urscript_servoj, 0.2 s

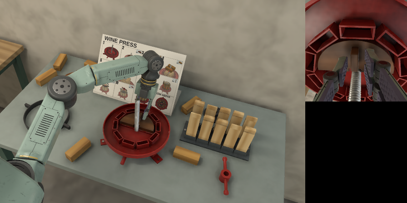R joints -24 106 101 60 61 103 -47, 803 -68 120, -29 0 -96, 18 -98 -6, 26. Torso joints 617. Base. Camera 62 -475 1068, 63 30 -72, 49 -87 6
servoj([-0.4140, 1.8565, 1.7654, 1.0470, 1.0608, 1.7916, -0.8126])
rq_move(199)
set_torso([0.617])
set_base([0.000, 0.000, 0.0000])

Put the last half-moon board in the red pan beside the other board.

servoj([-0.4078, 1.8780, 1.7544, 1.0269, 1.0493, 1.8207, -0.8075])
set_base([0.000, 0.000, 0.0001])
